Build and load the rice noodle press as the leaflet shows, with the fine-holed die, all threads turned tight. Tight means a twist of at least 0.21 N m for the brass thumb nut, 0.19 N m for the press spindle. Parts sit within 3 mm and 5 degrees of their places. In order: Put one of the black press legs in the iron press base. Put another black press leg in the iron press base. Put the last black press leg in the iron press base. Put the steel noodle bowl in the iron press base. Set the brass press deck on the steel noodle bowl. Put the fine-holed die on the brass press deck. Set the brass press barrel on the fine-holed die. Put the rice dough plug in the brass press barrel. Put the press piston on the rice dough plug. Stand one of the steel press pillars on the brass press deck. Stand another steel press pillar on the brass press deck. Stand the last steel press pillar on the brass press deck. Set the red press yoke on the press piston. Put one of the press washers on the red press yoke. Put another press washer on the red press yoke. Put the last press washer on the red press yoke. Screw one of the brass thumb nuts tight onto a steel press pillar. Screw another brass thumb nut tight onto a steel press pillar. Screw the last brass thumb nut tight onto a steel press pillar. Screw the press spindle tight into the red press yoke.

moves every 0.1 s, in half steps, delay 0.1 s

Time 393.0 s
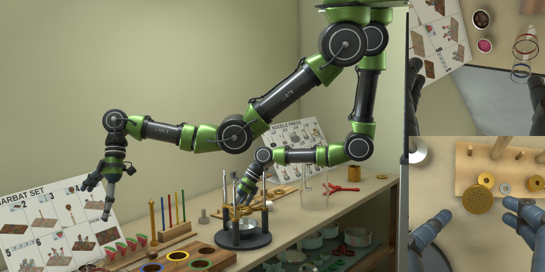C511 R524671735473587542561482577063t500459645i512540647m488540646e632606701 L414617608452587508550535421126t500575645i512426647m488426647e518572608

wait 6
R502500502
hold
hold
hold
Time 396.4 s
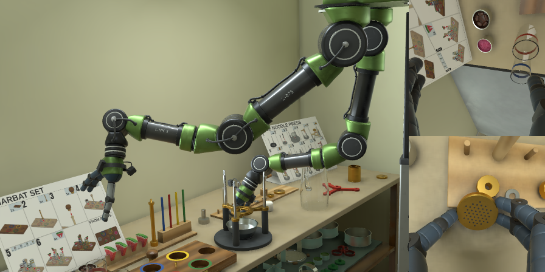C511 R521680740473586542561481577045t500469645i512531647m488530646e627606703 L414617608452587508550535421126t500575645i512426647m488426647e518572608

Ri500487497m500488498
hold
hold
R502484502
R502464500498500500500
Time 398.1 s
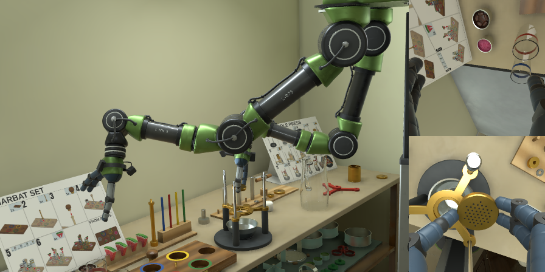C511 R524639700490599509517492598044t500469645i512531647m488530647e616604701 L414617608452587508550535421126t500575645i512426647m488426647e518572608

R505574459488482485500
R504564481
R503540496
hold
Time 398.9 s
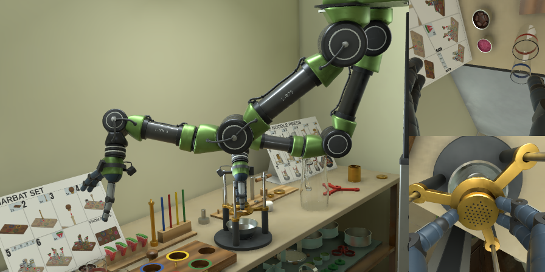C511 R524652689501600500503500600044t500469645i512531647m488530647e611602700 L414618608452587508550535421126t500575645i512426647m488426647e518572608

R502500502
R502504502504500501500
R502508500506500501500
R502510500506500501500
R502508500
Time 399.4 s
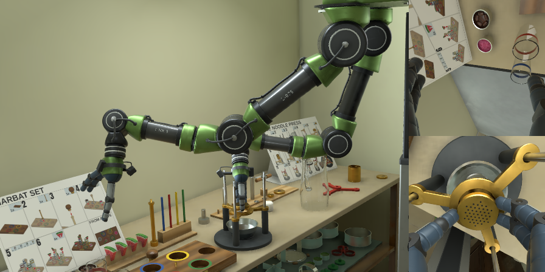C511 R524653689500600502503498600044t500469645i512531647m488530647e611602700 L414617608452587508550535421126t500575645i512426647m488426647e518572608

R502508500
R504506499502500500500
R504506501
R502498502500500500500
hold
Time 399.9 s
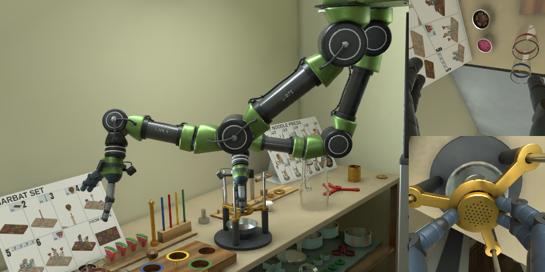C511 R524654689500600503503497600044t500470645i512531647m488530647e611602700 L414617608452587508550535421126t500575645i512426647m488426647e518572608

hold
hold
hold
R504498499
R504498499502500500500
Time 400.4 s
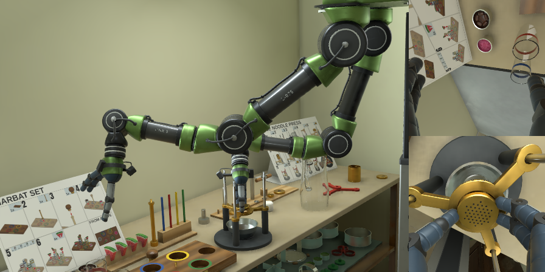C511 R524654689500600502503497600044t500469645i512531647m488530647e611602700 L414618608452587508550535421126t500575645i512426647m488426647e518572608

R506498499
R506498499
R506500499502500500500
hold
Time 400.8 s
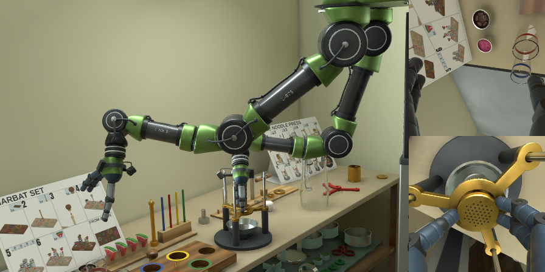C511 R524654689501600503503497600044t500470645i512531647m488530647e611602700 L414618608452587508550535421126t500575645i512426647m488426647e518572608

hold
Rt500513497m500488497
R504502501t500506499i500494499m500494499
Rt500499500i500501500m500501500
Rt500498500i500502500m500502500
Rt500497500i500502500m500503500
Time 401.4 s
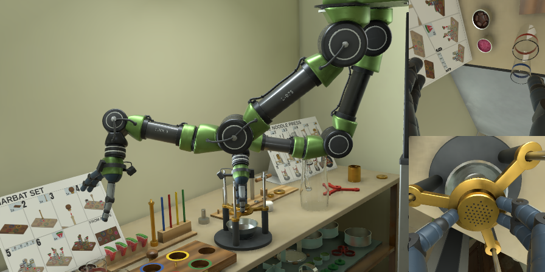C511 R525654689501600504503496600046t500469645i512532647m488532647e611602700 L414618608452587508550535421126t500575645i512426647m488426647e518572608

Rt500496500i500503500m500503500
Rt500495501
Rm500502500
Rt500495501
hold
Rt500495500
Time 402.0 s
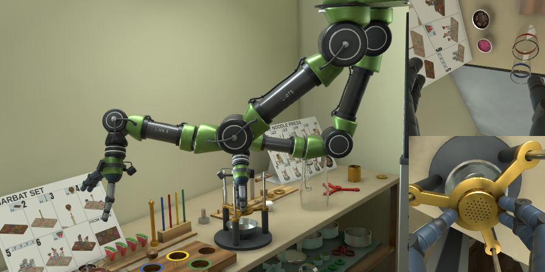C511 R525654689501600504503496600052t500466645i512535647m488535647e611602700 L414617608452587508550535421126t500575645i512426647m488426647e518572608

Rt500495500
Ri500501500
Rt500500501
hold
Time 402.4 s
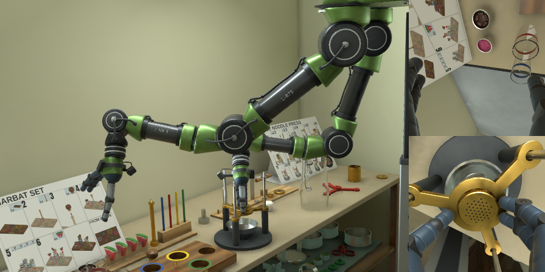C511 R525654689501600504503496600057t500462645i512536647m488535647e612602700 L414618608452587508550535421126t500575645i512426647m488426647e518572608

Rt500502500
Rt500502500
hold
Rt500502500
R502496502t500496500i500505500m500506500
R502484502t500491500i500508500m500509500
R502466502t500490500
R505444505500506502500t500494500
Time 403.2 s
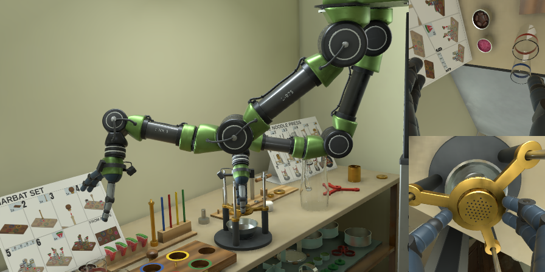C511 R525653689501600504503496600066t500458645i512541647m488541647e611602700 L414618608452587508550535421126t500575645i512426647m488426647e518572608

R508426515500516502500t500498500
R522414544500534502500
R538410576500548500500
R556418610500560500500t500501500
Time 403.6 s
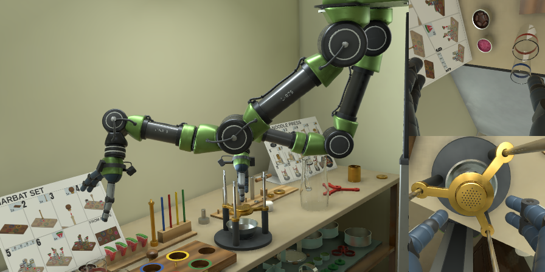C511 R526641692500600504514496599072t500454645i512544647m488544647e613603700 L414618608452587508550535421126t500575645i512426647m488426647e518572608

R571430632500566500500
R581444643500568502500
R588456648500568502500
R592464650500566500500
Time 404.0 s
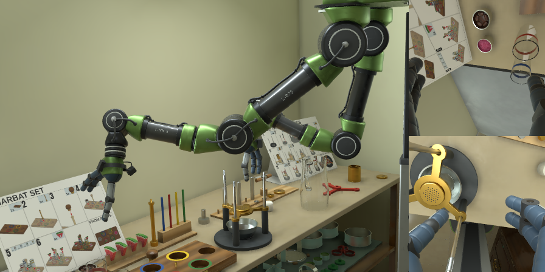C511 R537630713501600503549497587072t500455645i512544647m488544647e621605703 L414617608452587508550535421126t500575645i512426647m488426647e518572608

R596470649502564500500
R599474647502564500500
R601478646502562500500
R605482644502562500500
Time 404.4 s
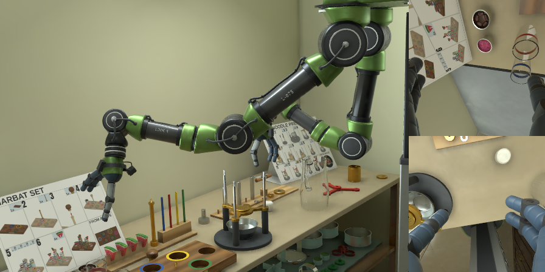C511 R552625737501600502577498564072t500455645i512544647m488544647e630606705 L414617608452587508550535421126t500575645i512426647m488426647e518572608

R607482644502562500500
R611484641502562500500
R613486641502562500500
R617490638502562500500
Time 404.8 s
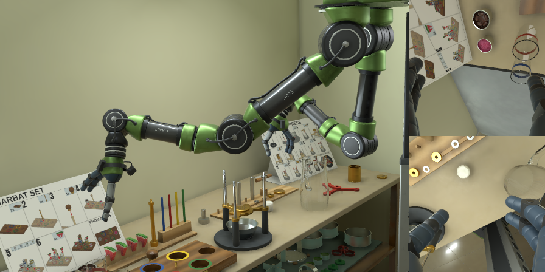C511 R569622760501600502594498534072t500455645i512544647m488544647e634606706 L414617608452587508550535421126t500575645i512426647m488426647e518572608

R618490638502562500500
R620492636502560500500
R622494634502560500500
R626496631502560500500
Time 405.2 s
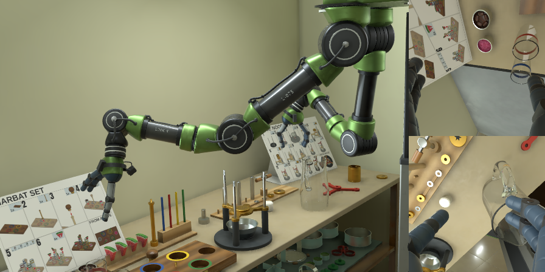C511 R588620782501600501600499500072t500455645i512544647m488544647e635606711 L414617608452587508550535421126t500575645i512426647m488426647e518572608

R627500629502562500500
R629502627502562500500
R631504624502562500500
R635508622502562500500
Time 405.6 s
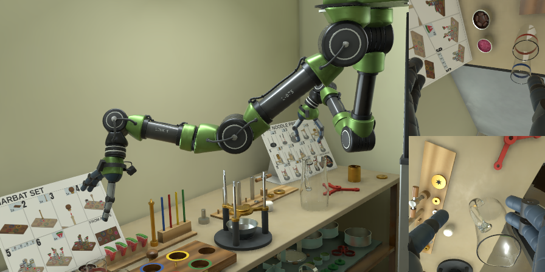C511 R608620803501600501594500466072t500455645i512544647m488544647e636604720 L414617608452587508550535421126t500575645i512426647m488426647e518572608

R636512620502562500500
R638518617502564500500
R638522613502564500500
R639530609502564500500
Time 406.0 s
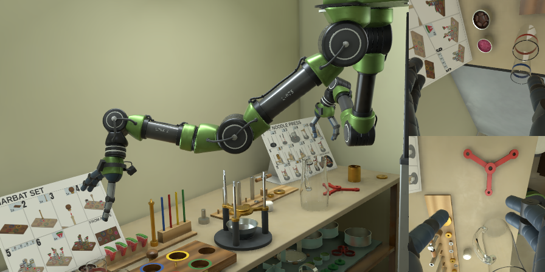C511 R630622822500600500576500435072t500455645i512544647m488544647e641601730 L414617609452587508550535421126t500575645i512426647m488426647e518572608

R640540605502564500500
R638554599502566500500
R633570592502564500500
R621590579502562498500
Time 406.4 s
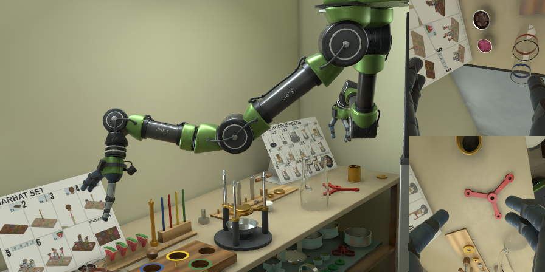C511 R652629839499600500548500412072t500455645i512544647m488544647e647597741 L414617609452587508550535421126t500575645i512426647m488426647e518572608

R603606565502558498500
R574610543502548498500
R548604526502534498500
R526586511502522498500
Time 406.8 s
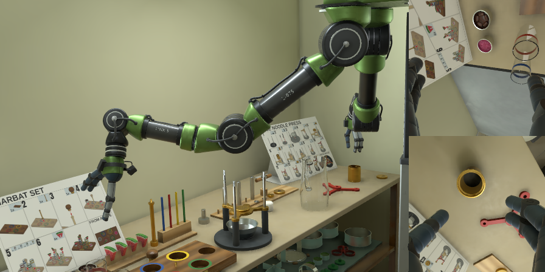C511 R668646850499600499518500402072t500455645i512544647m488544647e652592748 L414617609452587508550535421126t500575645i512426647m488426647e518572608

R511566505
R504538499504506499500
R500518498
hold
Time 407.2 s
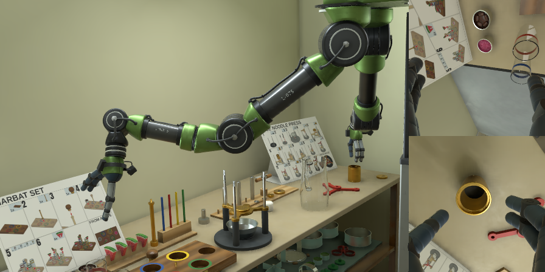C511 R670656851500600500511500401072t500455645i512544647m488544647e653591750 L414617609452587508550535421126t500575645i512426647m488426647e518572608

hold
R500498498500500500500
hold
R500506502
R501518506498500500500
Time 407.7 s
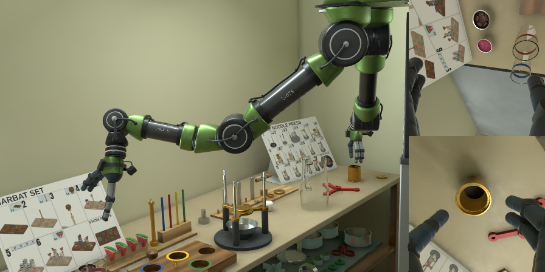C511 R670657851500600501511501401072t500455645i512544647m488544647e652591749 L414617609452587508550535421126t500575645i512426647m488426647e518572608

R501534508
R501548506498500498500
R501552504
R500546502
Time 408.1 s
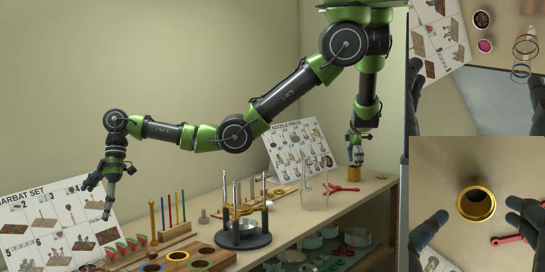C511 R670663852500600499511499401072t500455645i512544647m488544647e653589752 L414617609452587508550535421126t500575645i512426647m488426647e518572608

R500538500
R502530498
R502520498
hold
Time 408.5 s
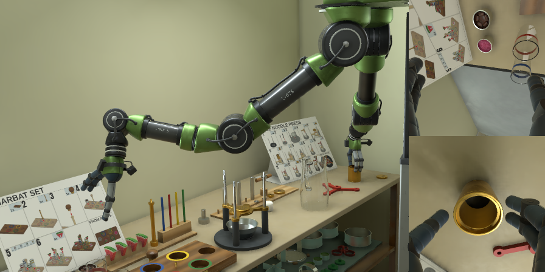C511 R670669853501600499511499401072t500455645i512544647m488544647e653587755 L414617609452587508550535421126t500575645i512426647m488426647e518572608

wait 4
R499498496
hold
hold
R499498496
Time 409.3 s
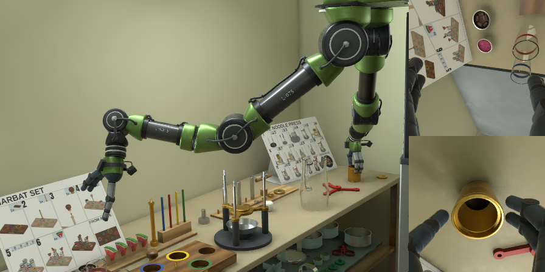C511 R670670853501600499511499401072t500455645i512544647m488544647e653586755 L414617609452587508550535421126t500575645i512426647m488426647e518572608

hold
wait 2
Rt500505500i500495500m500495500
hold
Rt500505500m500495500
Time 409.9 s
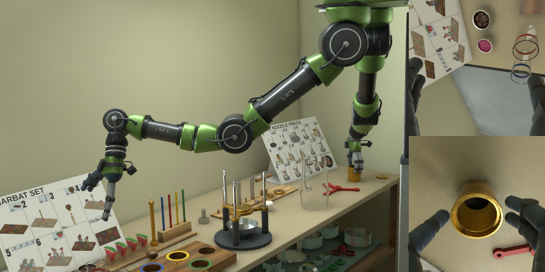C511 R670670852501600499511499401068t500457645i512542647m488542647e653587755 L414617609452587508550535421126t500575645i512426647m488426647e518572608

Rt500505500i500495500m500495500
Rt500505500i500495500m500495500
Rt500505500i500495500m500495500
Rt500499500i500495500m500495500
Rt500499500i500499500m500495500
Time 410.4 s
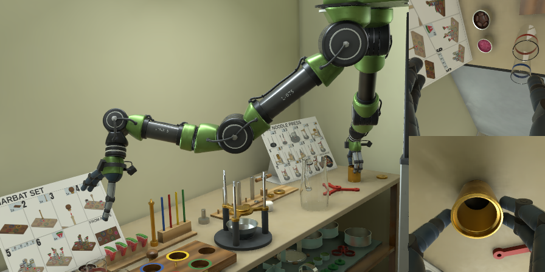C511 R670670852501600499511499401056t500463645i512536647m488535647e653587755 L414617609452587508550535421126t500575645i512426647m488426647e518572608

Rt500501500m500499500
Rt500515497i500491498m500492498
Rt500526494i500482496m500484496
Rt500531490i500477494m500478494
Ri500477494
Rt500530491i500475494m500477494
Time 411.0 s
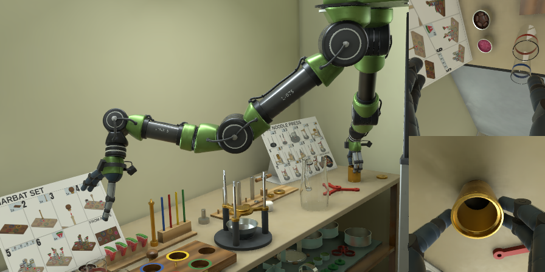C511 R670670853501600499511499401051t500465645i512534647m488533646e653587755 L414617609452587508550535421126t500575645i512426647m488426647e518572608

Rt500529491m500476494
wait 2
R502486498
R502472498
R500446498500498500500
R498420496502494500500
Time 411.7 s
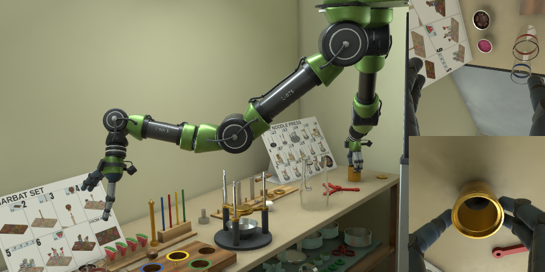C511 R670669852501600499511499401051t500466645i512534647m488533646e653587755 L414617609452587508550535420126t500575645i512426647m488426647e518572608

R491390493502488500500
R482370486500482502500
R467352478500472502500
R447346464498464500500
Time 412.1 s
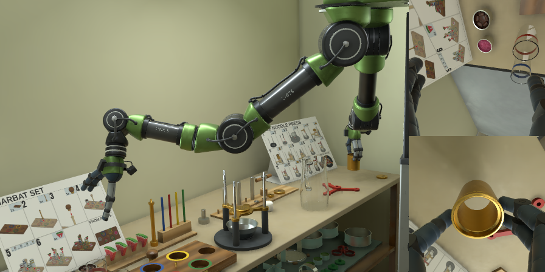C511 R668652851500600500517500402051t500466645i512534647m488533646e652590750 L414617609452587508550535421126t500575645i512426647m488426647e518572608

R425350451500456500500
R407362435498452500500
R391380423498446500500
R380396413498444500500
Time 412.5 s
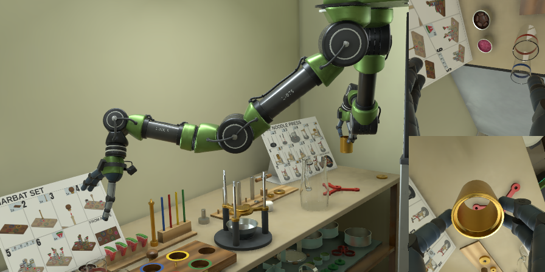C511 R656630844501600500540500408051t500466645i512534647m488533646e649594745 L414617609452587508550535421126t500575645i512426647m488426647e518572608

R373414403498442502500
R370430396498440502500
R369444390498440502500
R368454386498440502500
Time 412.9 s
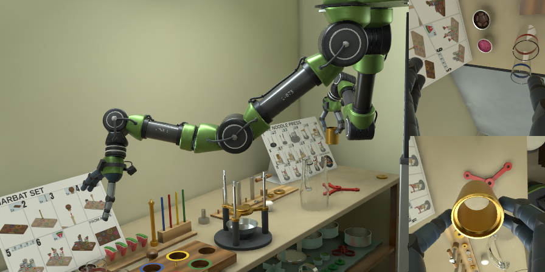C511 R635616829501600500567500426051t500466645i512534647m488533646e643598739 L414617609452587508550535421126t500575645i512426647m488426647e518572608

R368464384498440502500
R368472380498440502500
R369478378498440500500
R371484373498440500500
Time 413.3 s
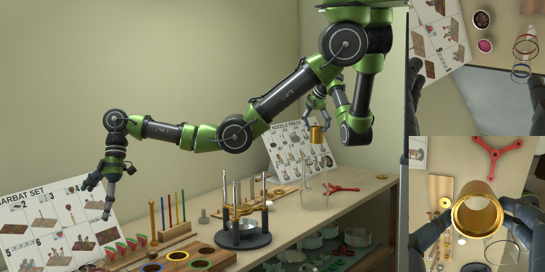C511 R614611810501600500588500452051t500466645i512534647m488533647e638601730 L414617609452587508550535421126t500575645i512426647m488426647e518572608

R375488371498440500500
R376492369498440502500
R380496366498440502500
R382498366498440502500
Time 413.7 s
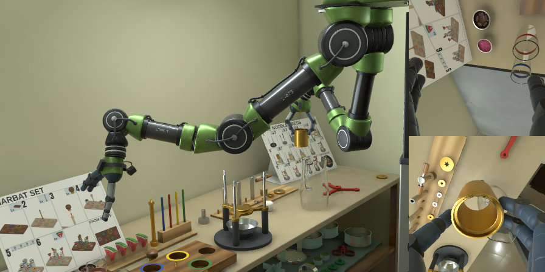C511 R593610790501600500599499483051t500466645i512534647m488533647e633604721 L414617609452587508550535421126t500575645i512426647m488426647e518572608

R384502364498440502500
R385504361498442502500
R387506359498442502500
R389510357498442502500
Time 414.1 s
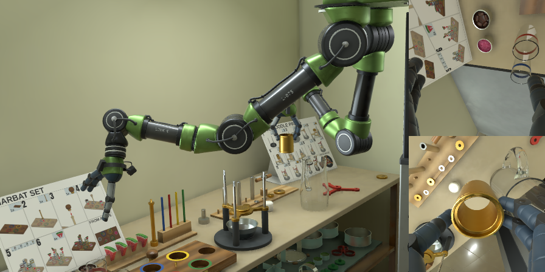C511 R574611768501600501599499516051t500466645i512534647m488533647e631605713 L414617609452587508550535421126t500575645i512426647m488426647e518572608

R393510356498440502500
R395512354498440502500
R399514354498440502500
R400516351496440502500
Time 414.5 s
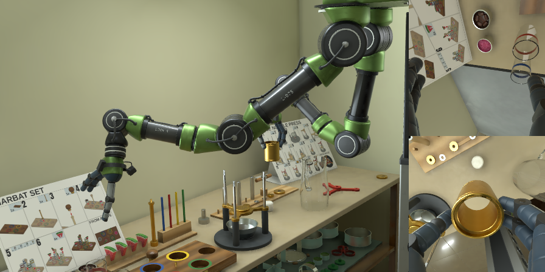C511 R557613745501600501588499547051t500466645i512534647m488533647e628606709 L414617608452587508550535421126t500575645i512426647m488426647e518572608

R404520349496438501500
R406522347496438501500
R410526346498436502500
R414530346498436502500
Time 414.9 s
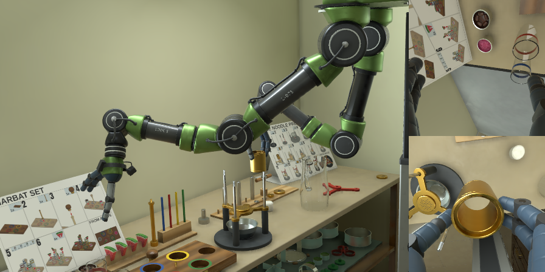C511 R541617721501600500567499574051t500466645i512534647m488533647e623605706 L414617608452587508550535421126t500575645i512426647m488426647e518572608

R420540351498434502500
R429550358498436502500
R445562382498440502500
R462568410498450502500
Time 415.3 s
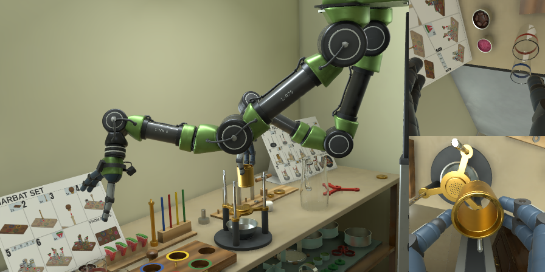C511 R528624698501600501536499593051t500466645i512534647m488533647e614603703 L414618608452587508550535421126t500575645i512426647m488426647e518572608

R479566444496464501500
R490554471496478501500
R498534488498488500500
hold
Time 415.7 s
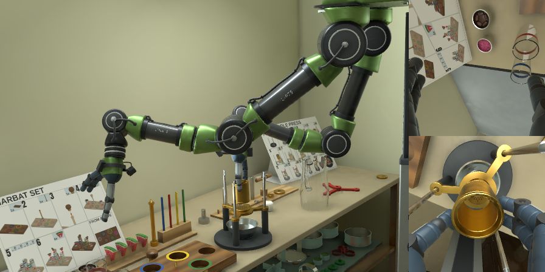C511 R524635689501600500517500599051t500466645i512534647m488533647e610602700 L414618608452587508550535421126t500575645i512426647m488426647e518572608

hold
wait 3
R502496502
R504496503
hold
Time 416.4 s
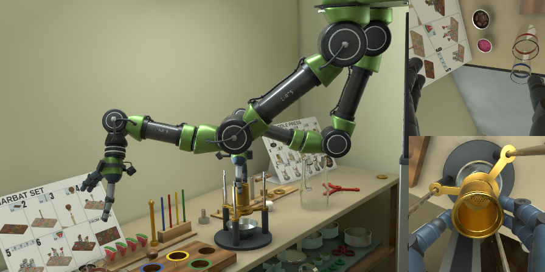C511 R524637688500600500515500599051t500466645i512534647m488533647e610602700 L414618608452587508550535421126t500575645i512426647m488426647e518572608

R504494503
hold
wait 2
R504498501500500502500
R506502501
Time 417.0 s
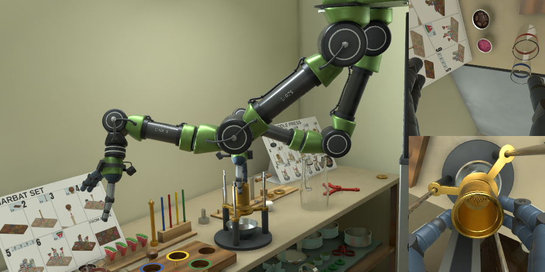C511 R524637689500600500515500599051t500466645i512534647m488533647e610602700 L414618608452587508550535421126t500575645i512426647m488426647e518572608

R508506503502500504500
R508508503502500504500
R506508503502500504500
R504508501
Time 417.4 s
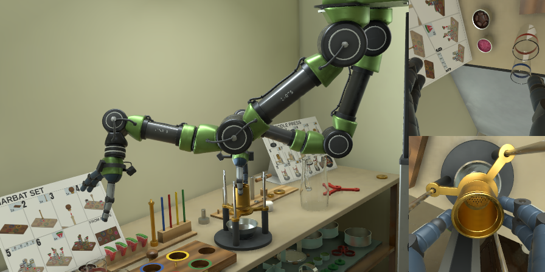C511 R524638689499600501516499599051t500466645i512534647m488533647e612603700 L414618608452587508550535421126t500575645i512426647m488426647e518572608

R504508501
R504508501
R504508501
R504506501
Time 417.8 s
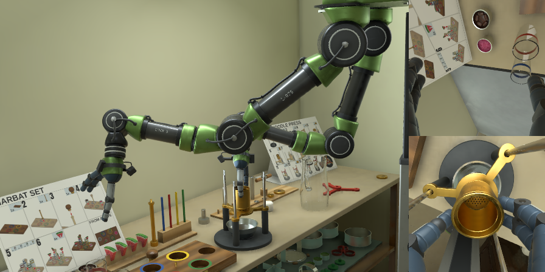C511 R525640689498600501516499599051t500466645i512534647m488533647e613603700 L414618608452587508550535421126t500575645i512426647m488426647e518572608

R504506499
hold
hold
hold
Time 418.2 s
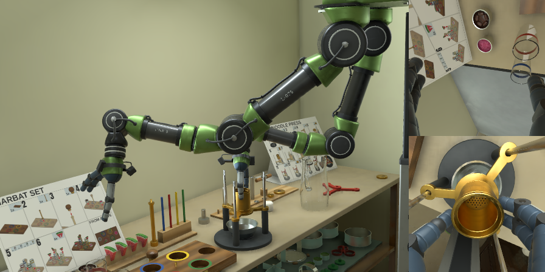C511 R525642689498600501516499599051t500466645i512534647m488533646e614603700 L414618608452587508550535421126t500575645i512426647m488426647e518572608

R502500502t500520495i500482496m500483496
Rt500506499i500495499m500495499
Rt500499500i500501500m500501500
Rt500498500i500502500m500502500
Rt500497500i500503500m500503500
Rt500496500i500504500m500505500
Rt500491500i500508500m500509500
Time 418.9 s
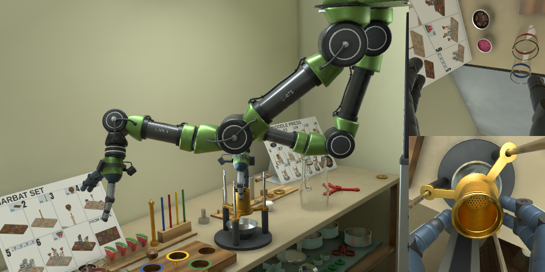C511 R525642689498600501516499599057t500462645i512537647m488536646e613603700 L414618608452587508550535421126t500575645i512426647m488426647e518572608

Rt500493501m500507500
Rt500496501
hold
R504496499
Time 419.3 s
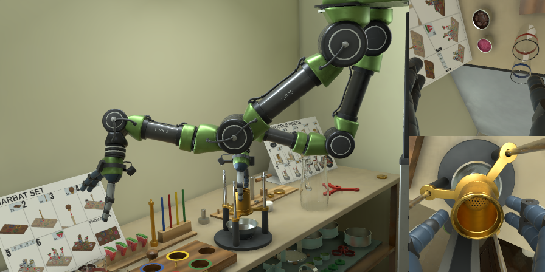C511 R525642689498600501516499599072t500455645i512544647m488543647e613603700 L414618608452587508550535421126t500575645i512426647m488426647e518572608

R504482499
R502464500
R502440502500502500500
R501416506500506500500
